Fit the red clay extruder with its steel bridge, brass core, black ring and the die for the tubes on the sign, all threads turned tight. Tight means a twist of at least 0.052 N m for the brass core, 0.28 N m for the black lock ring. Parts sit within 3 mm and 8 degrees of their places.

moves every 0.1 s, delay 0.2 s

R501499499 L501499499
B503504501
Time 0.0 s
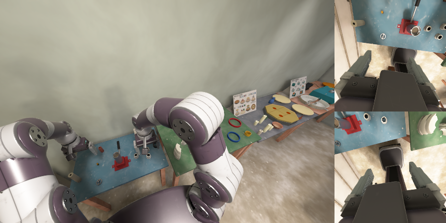C542 R473638328500600499595500532094e513538292 L382650327500600501595500533094e416550282 E481542

B509515504
B517529507
B523541510
B526545511
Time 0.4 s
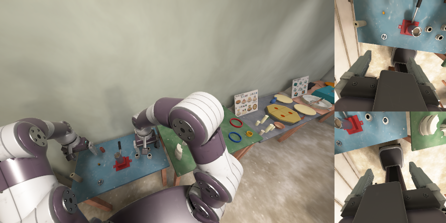C542 R472637329499600500595501532094e510538293 L381649327499600501595501533094e412550283 E481542

B524542511
B519531508
B510517504
hold
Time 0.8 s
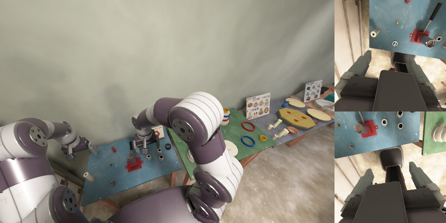C543 R474638328501600499595500532094e516538291 L383651327500600500595499533094e419550282 E481542

hold
hold
hold
hold
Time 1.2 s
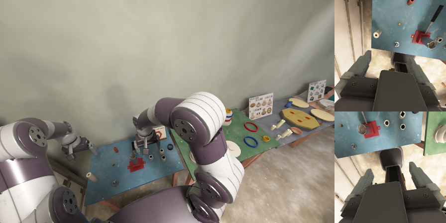C542 R473637328499600500595501532094e512538292 L382650327499600501595501533094e414550282 E481542

hold
hold
hold
hold
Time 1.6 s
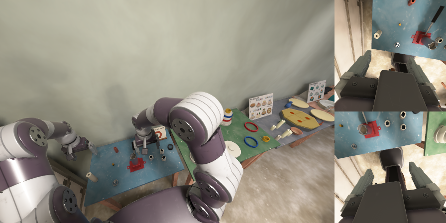C542 R473638328500600499595500532094e514538292 L382650327500600501595500533094e416550282 E481542

hold
E503502
E521512
E552530
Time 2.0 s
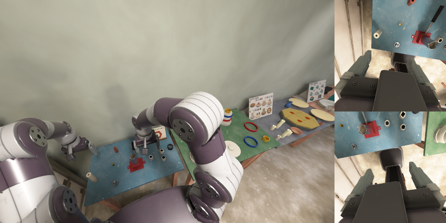C543 R473638329500600499595500532094e513538292 L382650327500600501595500532094e416550282 E481542

E586549
E607561
E609562
E591551
